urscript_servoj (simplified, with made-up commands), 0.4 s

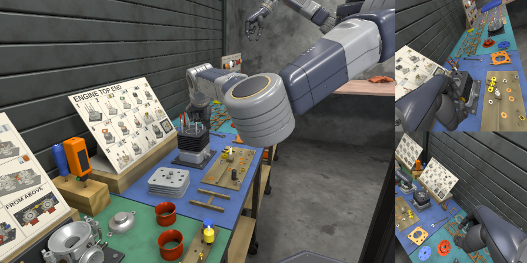R joints 80 95 -57 72 108 -93 -17, 458 -441 466, -6 16 -98, 94 34 0, 7, tips 15 31 124, 15 63 126, 7 44 74, -10 40 66, -21 39 60. L joints 38 64 -86 84 76 -53 -7, 519 39 168, -10 -12 -99, -63 78 -3, 1, tips 18 -35 106, 18 -58 108, 7 -45 63, -10 -43 56, -22 -42 51. Torso joints 674. Base. Camera 231 735 457, 39 -84 -37, -91 -41 -4
right: servoj([1.3983, 1.6551, -0.9866, 1.2553, 1.8827, -1.6157, -0.3016])
right: rq_move(235)
right: set_thumb([0.015, 0.031, 0.124])
right: set_index([0.015, 0.063, 0.126])
right: set_middle([0.007, 0.044, 0.074])
right: set_ring([-0.010, 0.040, 0.066])
right: set_little([-0.021, 0.039, 0.060])
left: servoj([0.6553, 1.1132, -1.5059, 1.4715, 1.3341, -0.9263, -0.1195])
left: rq_move(252)
left: set_thumb([0.018, -0.035, 0.106])
left: set_index([0.018, -0.058, 0.108])
left: set_middle([0.007, -0.045, 0.063])
left: set_ring([-0.010, -0.043, 0.056])
left: set_little([-0.022, -0.042, 0.051])
set_torso([0.674])
set_base([0.000, 0.000, 0.0000])

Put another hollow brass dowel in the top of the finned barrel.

right: servoj([1.4002, 1.6539, -0.9858, 1.2583, 1.8832, -1.6154, -0.3004])
right: set_thumb([0.015, 0.031, 0.125])
right: set_index([0.015, 0.062, 0.125])
right: set_middle([0.007, 0.043, 0.074])
right: set_ring([-0.010, 0.041, 0.066])
left: servoj([0.4766, 1.1974, -1.4276, 1.3391, 1.2279, -0.9111, 0.1519])
left: rq_move(255)
left: set_thumb([0.018, -0.042, 0.103])
left: set_index([0.020, -0.050, 0.104])
left: set_little([-0.021, -0.042, 0.051])
set_base([0.000, 0.000, 0.0002])
